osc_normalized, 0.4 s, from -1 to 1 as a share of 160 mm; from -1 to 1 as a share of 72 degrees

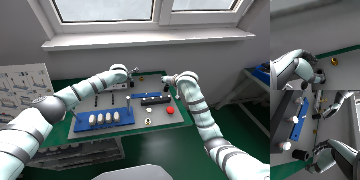R 576 -305 83, 42 -45 -79, 72 69 0, 41, tips 13 13 105, 20 67 105, 5 67 105. L 652 -82 84, 12 -50 -86, -97 -23 0, 41, tips 13 -12 104, 20 -66 106, 5 -66 105. Base. Head -9 41. Camera 150 -15 551, 64 -12 -76, -16 -99 2

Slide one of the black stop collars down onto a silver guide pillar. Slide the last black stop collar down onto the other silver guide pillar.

[-0.008, 0.012, -0.165, 0.000, 0.000, 0.000, 0.32, 0.001, 0.019, 0.000, 0.000, -0.034, 0.000, 0.000, -0.029, 0.000, -0.015, 0.005, -0.167, 0.000, 0.000, 0.000, 0.34, 0.001, -0.024, 0.000, 0.000, 0.041, 0.000, 0.000, 0.034, 0.000, 0.000, 0.000, 0.000, 0.000, 0.000]
